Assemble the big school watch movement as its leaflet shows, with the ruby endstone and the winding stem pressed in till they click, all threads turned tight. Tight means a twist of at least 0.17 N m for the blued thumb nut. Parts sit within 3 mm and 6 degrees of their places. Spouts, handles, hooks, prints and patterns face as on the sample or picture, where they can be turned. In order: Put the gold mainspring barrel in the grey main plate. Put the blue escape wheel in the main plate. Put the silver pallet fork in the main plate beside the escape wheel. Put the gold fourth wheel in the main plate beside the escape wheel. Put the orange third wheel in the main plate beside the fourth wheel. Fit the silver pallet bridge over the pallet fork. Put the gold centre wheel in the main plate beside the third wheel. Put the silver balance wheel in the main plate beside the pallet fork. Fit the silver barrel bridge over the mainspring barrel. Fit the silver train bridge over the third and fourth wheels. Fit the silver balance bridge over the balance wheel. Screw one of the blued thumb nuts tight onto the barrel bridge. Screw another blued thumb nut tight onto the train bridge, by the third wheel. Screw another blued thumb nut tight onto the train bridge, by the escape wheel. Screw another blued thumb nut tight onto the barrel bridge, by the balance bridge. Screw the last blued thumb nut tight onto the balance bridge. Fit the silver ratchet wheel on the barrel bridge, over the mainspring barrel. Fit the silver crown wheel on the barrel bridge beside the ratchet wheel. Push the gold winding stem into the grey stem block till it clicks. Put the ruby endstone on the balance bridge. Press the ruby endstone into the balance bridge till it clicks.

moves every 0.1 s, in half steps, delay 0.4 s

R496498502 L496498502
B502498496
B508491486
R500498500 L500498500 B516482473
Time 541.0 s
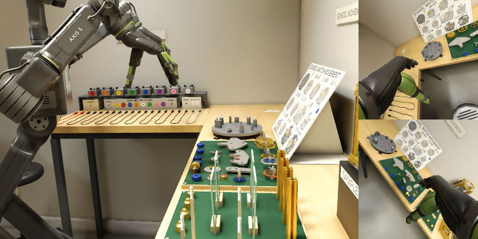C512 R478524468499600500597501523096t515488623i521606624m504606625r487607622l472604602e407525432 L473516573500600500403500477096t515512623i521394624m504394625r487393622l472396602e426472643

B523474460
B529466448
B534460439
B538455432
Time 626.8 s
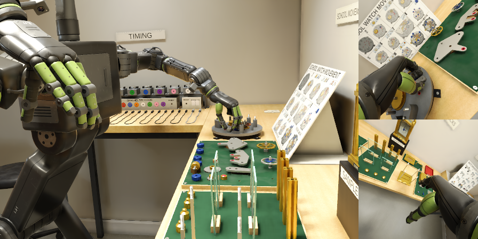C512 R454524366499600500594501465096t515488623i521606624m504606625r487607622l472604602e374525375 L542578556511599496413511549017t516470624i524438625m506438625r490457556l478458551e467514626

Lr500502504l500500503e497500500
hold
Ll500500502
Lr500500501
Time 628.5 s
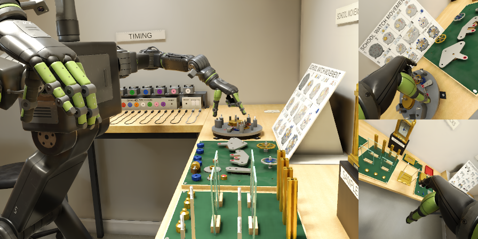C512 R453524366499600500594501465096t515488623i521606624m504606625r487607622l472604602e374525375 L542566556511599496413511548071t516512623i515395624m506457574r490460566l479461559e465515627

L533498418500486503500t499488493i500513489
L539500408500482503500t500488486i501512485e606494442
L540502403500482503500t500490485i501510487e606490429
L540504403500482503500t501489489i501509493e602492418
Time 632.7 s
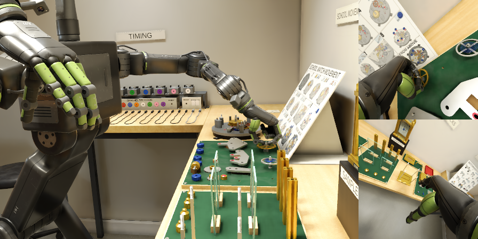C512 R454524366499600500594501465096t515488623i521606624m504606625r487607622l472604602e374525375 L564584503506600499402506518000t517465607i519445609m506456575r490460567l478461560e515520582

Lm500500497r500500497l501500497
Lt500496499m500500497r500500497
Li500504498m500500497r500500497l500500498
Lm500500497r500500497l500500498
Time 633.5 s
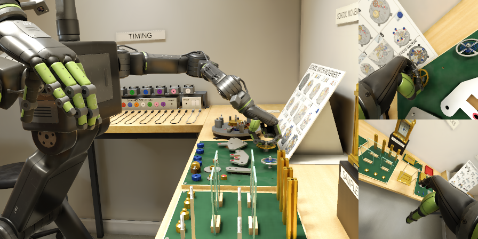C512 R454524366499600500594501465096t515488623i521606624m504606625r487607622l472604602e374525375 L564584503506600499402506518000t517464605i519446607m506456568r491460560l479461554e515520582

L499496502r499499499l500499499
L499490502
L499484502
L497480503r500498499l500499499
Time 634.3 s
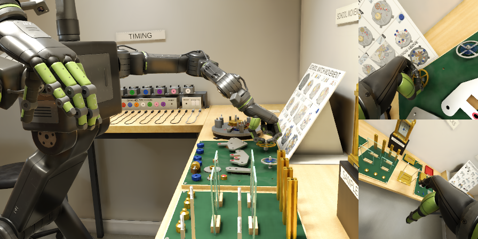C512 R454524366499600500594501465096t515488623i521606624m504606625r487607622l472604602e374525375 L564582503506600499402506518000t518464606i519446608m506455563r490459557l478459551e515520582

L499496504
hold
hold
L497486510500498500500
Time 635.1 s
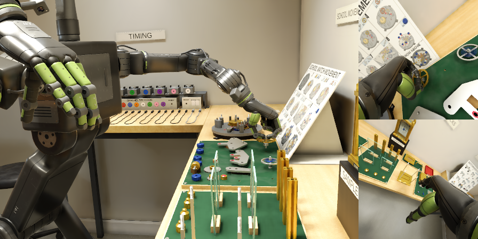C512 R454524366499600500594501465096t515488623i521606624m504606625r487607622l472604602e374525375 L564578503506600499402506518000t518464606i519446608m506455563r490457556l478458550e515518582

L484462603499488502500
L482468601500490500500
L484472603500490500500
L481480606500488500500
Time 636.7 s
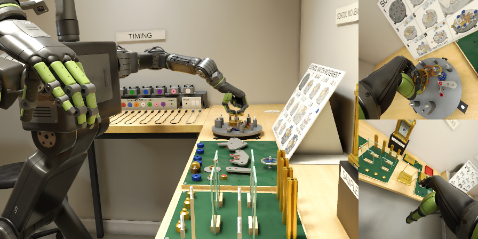C512 R453524366499600500594501465096t515488623i521606624m504606625r487607622l472604602e374525375 L552573574505600501400505492000t518464606i519446608m506455563r490457556l478458550e470514625

hold
hold
hold
L501498498
hold
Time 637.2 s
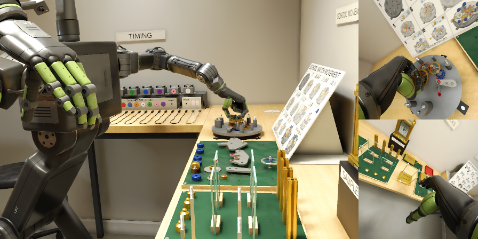C512 R454524366499600500594501465096t515488623i521606624m504606625r487607622l472604602e374525375 L552577574505600501400505492000t518464606i519446608m506455563r490457556l478458550e471515625

Lt500496499i501505497
hold
hold
L498504499498500499500
L498508499
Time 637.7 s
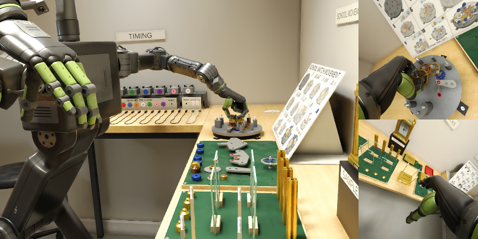C512 R454524366499600500594501465096t515488623i521606624m504606625r487607622l472604602e374525375 L553577574505600501400505492000t518464606i519446608m506455563r490457556l478458550e471515625

L498508499
L500506500
hold
L499500502
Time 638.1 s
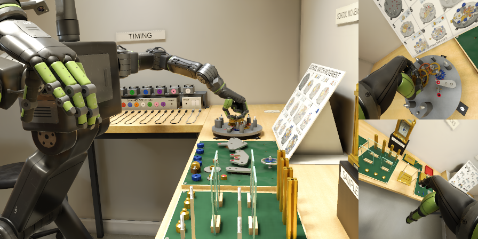C512 R454524366499600500594501465096t515488623i521606624m504606625r487607622l472604602e374525375 L553578573505600500400505492000t517465606i519446608m506455563r490457556l478458550e471515625

hold
hold
L500502500
L500506500
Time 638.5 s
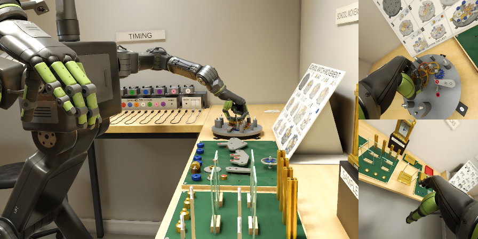C512 R454524366499600500594501465096t515488623i521606624m504606625r487607622l472604602e374525375 L553579573505600500400505492000t517465606i519446608m506455563r490457556l478458550e471515625

L500506500
hold
hold
hold
hold
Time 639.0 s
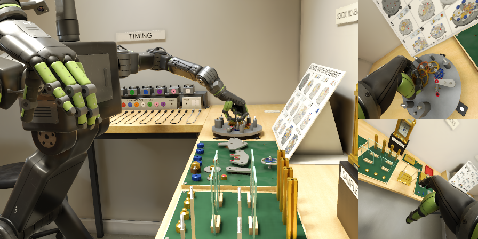C512 R454524366499600500594501465096t515488623i521606624m504606625r487607622l472604602e374525375 L553580573506600500400506492000t517465606i519446608m506455563r490457556l478458550e472515625

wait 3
Lt501498499i501502499
Lt500501500i500501500
Lt500502500i500498500
Lt500505502i499496500
Lt500504500i499495499
Lt500503500i499497500
hold
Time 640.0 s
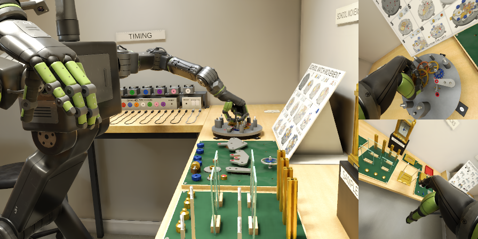C512 R454524366499600500594501465096t515488623i521606624m504606625r487607622l472604602e374525375 L553580573505600500400505492000t517466606i519446608m506455563r490457556l478458550e472515625

hold
L499494502
L499484502
L500468500t500498500i500498500m500501503r500502502l500501502
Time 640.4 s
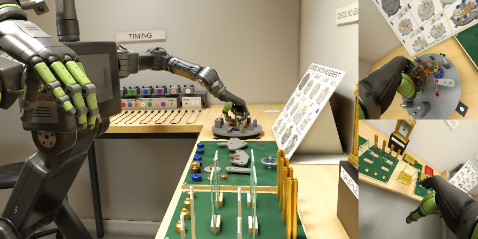C512 R454524366499600500594501465096t515488623i521606624m504606625r487607622l472604602e374525375 L553580573505600500400505492007t517470607i518441608m506455563r490457556l478458550e472515625

L500452500i500497500m500501506r500501504l500501503
L500450500r500503505l501502506
L497462500m500500506r500501506l500501503
L498478499m500500506r500500504
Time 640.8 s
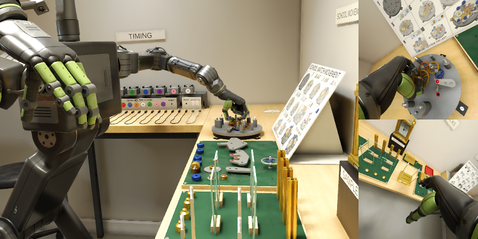C512 R454524366499600500594501465096t515488623i521606624m504606625r487607622l472604602e374525375 L553577573505600500400505492006t517470607i518441608m506456563r490458556l478458551e471515625

L500490500r500500504l501501503
Lr500500502
Lm500500501r500500502l501501503
Ll500500502
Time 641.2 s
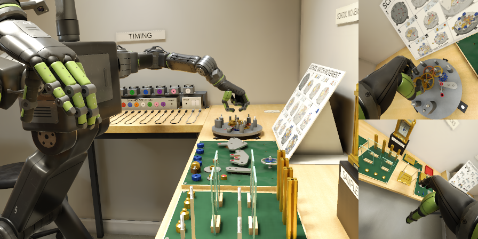C512 R453524366499600500594501465096t515488623i521606624m504606625r487607622l472604602e374525375 L552569574506600500400506492006t517468607i518438608m506457571r490460563l478460555e470514625

Lt500501501i499499502m500500501
Lt501507508i499490511m499499512
Lt501523517i499475517m499490532
Lt501533516i502464513m498460547
Lt498534508i506469505m500441537
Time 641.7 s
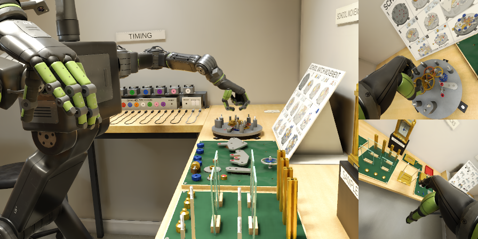C512 R454524366499600500594501465096t515488623i521606624m504606625r487607622l472604602e374525375 L552568574505600500400505492006t517468607i518438608m506457574r490459566l479461559e470514625

Li503483500m501455518
Lt497511498i504493499m502472502
hold
hold
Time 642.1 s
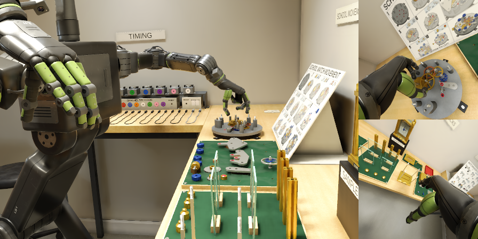C512 R454524366499600500594501465096t515488623i521606624m504606625r487607622l472604602e374525375 L552569574505600500400505492074t518501625i519401625m505422623r490459566l479461560e470514625

Lm500498500
Lt500501500
L500496497t500486501i500513501m500510500
L499488486500502500500t500484501i500515501m500512500
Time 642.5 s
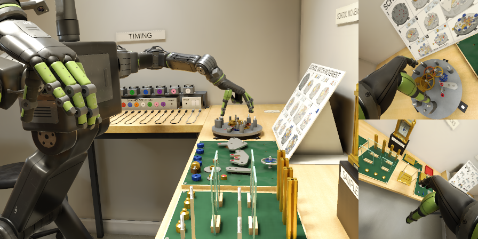C512 R454524366499600500594501465096t515488623i521606624m504606625r487607622l472604602e374525375 L552569574505600500400505492096t515512623i523394624m507394625r490459566l479461560e470514625

L501482464500506500500t500486501i500513500m500512500
L501486432500512500500i501511500m500512500
L504492406500516500500i501506500m500512500
Re500498500 L504494393502518501500t500499498i500506500m500505500e573492461
L504494393502518501500t500497499i500501500
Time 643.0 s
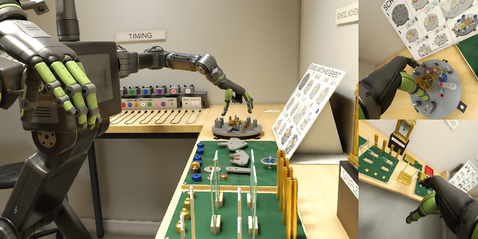C512 R454524366499600500594501465096t515488623i521606624m504606625r487607622l472604602e374525375 L552567571505600500400505493080t515500624i523407625m506404625r490459566l479461560e472514625

L506492391500518500500t500497500i500504500m500502500l500500499
L503498392499516502500i500501500l501500500
L502496393499516502500t500498500i500502500m500501500l501500500e569494435
L503498394500518500500t500493500i500503500m500503500r500500499l500500499e566490428
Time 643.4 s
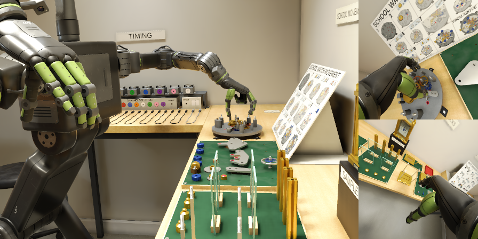C512 R454524366499600500594501465096t515488623i521606624m504606625r487607622l472604602e374525375 L553565551505600500400505505064t515495625i524416625m506415625r490459566l479461560e487513617

L504500393500518500500t500500499i499500500m500501500r500500501l499500500
L503502392500518500500t500496500i500501500m500503500r500500499
L502504393500518500500t500501500i500498500m500499500r500500501l500500501
L503504394500518500500t500499500
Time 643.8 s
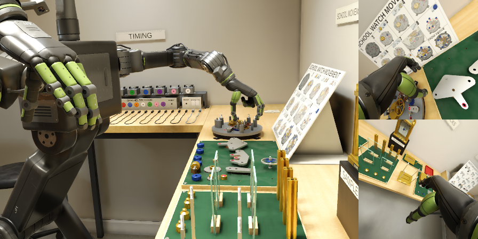C512 R454525366499600500594501465096t515488623i521606624m504606625r487607622l472604602e374525375 L554565530504600499401504516060t515492625i524418625m506417625r490459566l479461559e499513606

L503506394499518502500e539498413
L503510394499518502500e533500411
L503510397500518500500e527506409
L502512399500518500500e519508413
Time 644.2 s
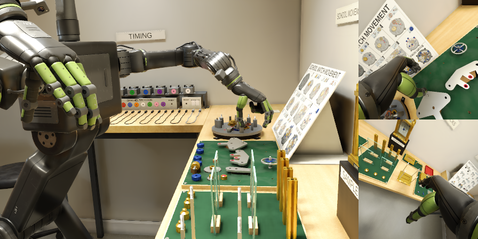C512 R454524366499600500594501465096t515488623i521606624m504606625r487607622l472604602e374525375 L555566503503600500405503531056t515489624i524418625m506418625r490460566l478461559e514512584

L502508409498516499500
L501514432498512499500
L501518464
L500520490
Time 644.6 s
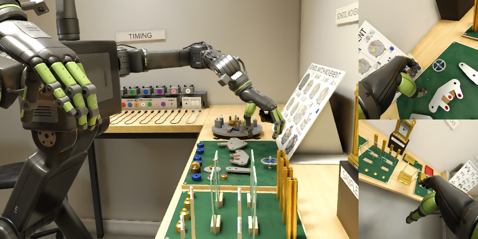C512 R454525366499600500594501465096t515488623i521606624m504606625r487607622l472604602e374525376 L556569482502600500409502542056t515489624i524418625m506417625r490459566l478461560e519513570

L500510500
L499502504500500500500
hold
hold
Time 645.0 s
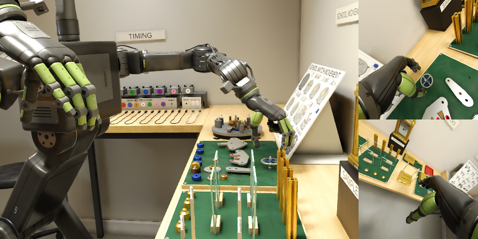C512 R454525365499600500594501465096t515488623i521606624m504606625r487607622l472604602e374525375 L556573466502600499414502550056t515489624i524418625m506417625r490459566l478461560e521516556

hold
hold
L499496504
hold
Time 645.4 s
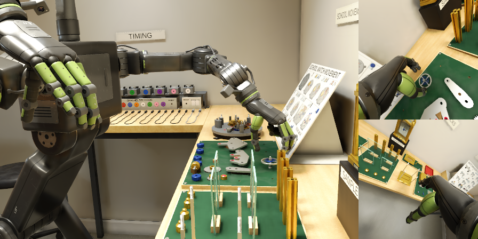C512 R454524366499600500594501465096t515488623i521606624m504606625r487607622l472604602e374525375 L556574466502600499414502550056t515489624i524418625m506417625r490459566l478461560e521516556

hold
hold
L500506503
L500518503
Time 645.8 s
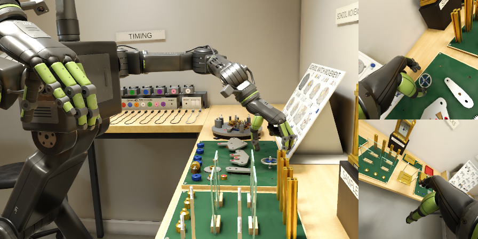C512 R454524366499600500594501465096t515488623i521606624m504606625r487607622l472604602e374525375 L556574466502600499413502550056t515489624i524418625m506417625r490459566l478461560e521516556

L497528503
L497528503
L499522502
L499516502
hold
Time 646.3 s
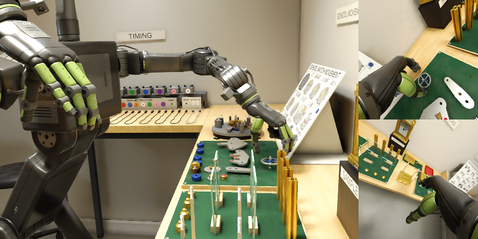C512 R454525366499600500594501465096t515488623i521606624m504606625r487607622l472604602e374525375 L556576466502600499413502550056t515489624i524418625m506417625r490459566l478461560e521517556

hold
hold
Lt500495500i500505500m500505500
hold
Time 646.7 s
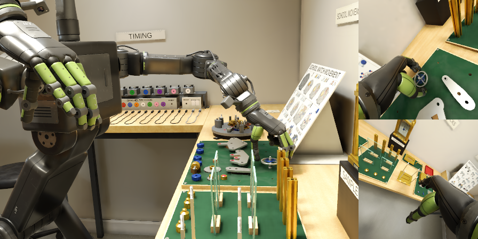C512 R454524366499600500594501465096t515488623i521606624m504606625r487607622l472604602e374525375 L556581466502600499414502550056t515489624i524418625m506417625r490459566l478461560e521520555

Lt500495500i500505500m500505500
Lt500496500i500505500m500505500
Lt500496500i500505500m500505500
Lt500501500i500499500m500502500
Lt500496500i500501500r500500499
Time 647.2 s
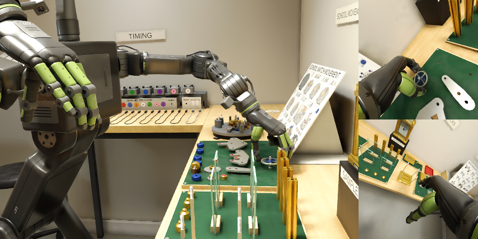C512 R454524366499600500594501465096t515488623i521606624m504606625r487607622l472604602e374525375 L556581466502600499414502550048t515485624i524422625m506421625r490459566l478461560e521520555

Lt501491499i499503499m500502499r500500497l501500497
Lt501490499m500503499
Lt501491499i500505500m500505499r500500497
L499496502t500491499i500505500r500500497l501500497
L499490502
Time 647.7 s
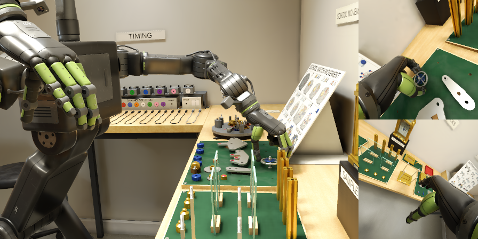C512 R454524366499600500594501465096t515488623i521606624m504606625r487607622l472604602e374525375 L556581466502600499414502550046t515484624i524424625m506424626r490459566l478461560e521520555

L499484502r500500497
L499482504r500500497l500500498e501486498
L499480504e501484498
L499480502r500499497l500499498
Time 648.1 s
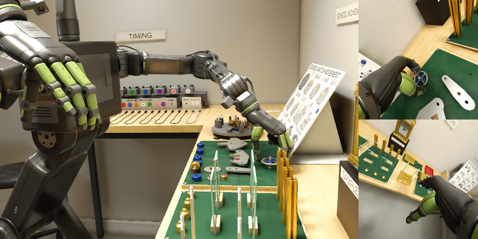C512 R454524366499600500594501465096t515488623i521606624m504606625r487607622l472604602e374525375 L556581466502600499413502550044t515483624i524424626m506424625r490460561l479461555e521520555

L499486502
hold
Lt501491499r499499499l500499499
hold
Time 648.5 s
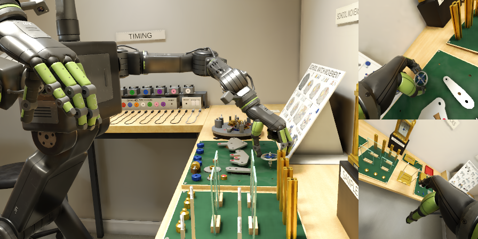C512 R454525366499600500594501465096t515488623i521606624m504606625r487607622l472604602e374525375 L556577466502600499414502550044t515483624i524424626m506424625r491460559l479461553e521518556

hold
L498484509r500499499l500499499
L495470522
L490466551
L485470578
L484470595
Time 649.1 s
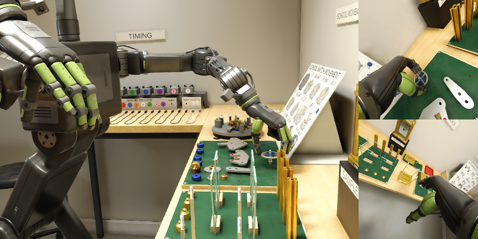C512 R454524366499600500594501465096t515488623i521606624m504606625r487607622l472604602e374525375 L556576466502600499414502550044t515483624i524424626m506424625r490458557l479459551e521516556

Re500498500 L482470601e474482595
L479472602e467482594
L481474600499500502500e460486591
L482476601
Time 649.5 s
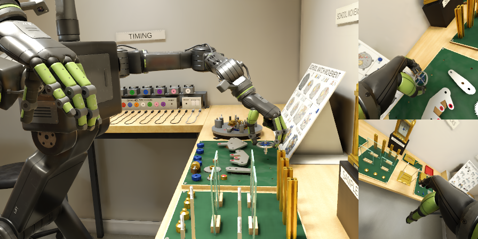C512 R454525365499600500594501465096t515488623i521606624m504606625r487607622l472604602e374525375 L555570476502600499413502550044t515483624i524424626m506424625r490458556l478458551e520514566

L482480601
L482482601
L482488601
L482490604
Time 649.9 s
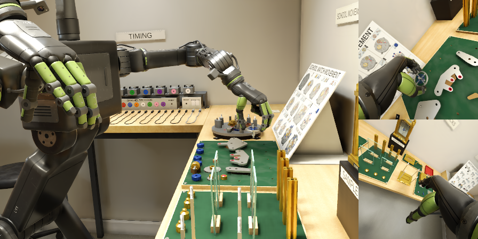C512 R454524366499600500594501465096t515488623i521606624m504606625r487607622l472604602e374525375 L551564498502600499413503550044t515483624i524424626m506424625r490458556l478458551e512511587

L482492604
L481496603499502502500
L481502603
L481504603
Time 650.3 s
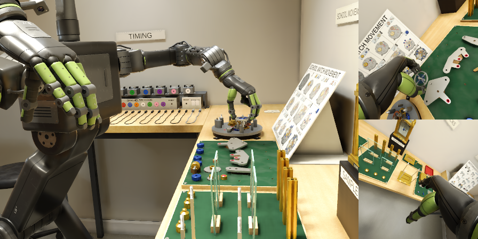C512 R454524366499600500594501465096t515488623i521606624m504606625r487607622l472604602e374525375 L547561520502600499413502550044t515483624i524424626m506424625r490458556l478458551e499511606

L482504601
L484510595
L486520584
Re500502500 L490542554e456508513
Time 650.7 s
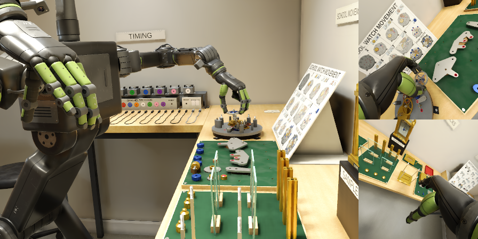C512 R454524366499600500594501465096t515488623i521606624m504606625r487607622l472604602e374525375 L543560543501600498414502551044t515483624i524424626m506424625r490458556l478458551e480513621

L495560525e482508503
L499552507
L502534501
L501516498
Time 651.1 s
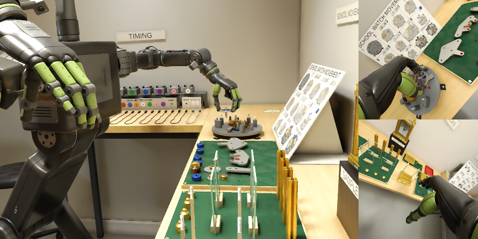C512 R453524366499600500594501465096t515488623i521606624m504606625r487607622l472604602e374525375 L540563563501600498414502551044t515483624i524424626m506424625r490458556l478458551e462514628

hold
hold
hold
hold
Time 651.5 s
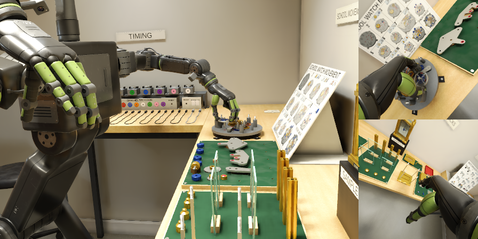C512 R454524366499600500594501465096t515488623i521606624m504606625r487607622l472604602e374525375 L539574566501600499414501551044t515483624i524424626m506424625r490458556l478458551e460515628

hold
L501498498
L503498497
hold
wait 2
